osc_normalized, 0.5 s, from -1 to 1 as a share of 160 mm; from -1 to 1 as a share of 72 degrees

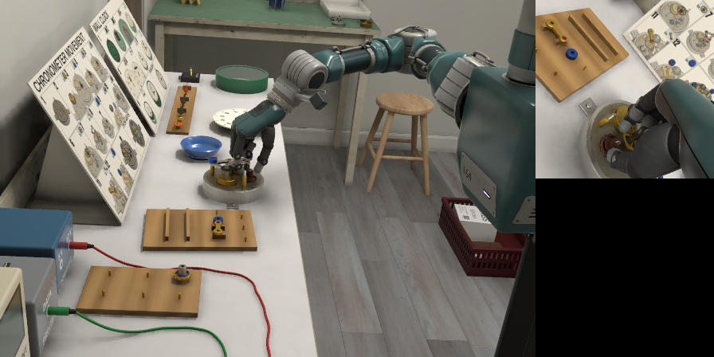R 433 -305 62, 5 1 -100, 95 29 5, 11, tips 15 28 125, 15 65 126, 7 44 74, -10 40 66, -21 39 60. Camera 600 920 623, -15 -89 -43, -99 13 8

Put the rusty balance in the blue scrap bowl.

[0.002, -0.001, -0.040, 0.000, 0.000, 0.000, 0.77, 0.000, 0.000, 0.000, 0.000, 0.000, 0.000, 0.000, 0.000, 0.000, 0.000, 0.000, 0.000, 0.000, 0.000, 0.000]
